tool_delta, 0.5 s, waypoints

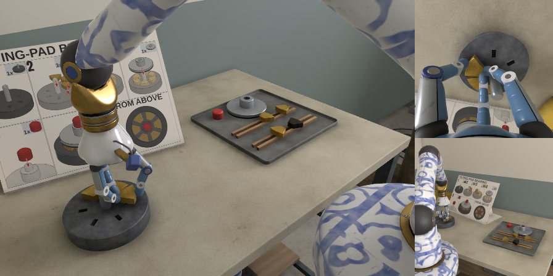R -182 420 487, 1 100 -1, -97 1 -23, 18, tips 0 -39 146, 6 2 147, -5 2 147. Base. Camera 479, -1 53 85, 100 3 0

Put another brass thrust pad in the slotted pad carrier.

R500500509500500500505t500515496i481490486m520490485
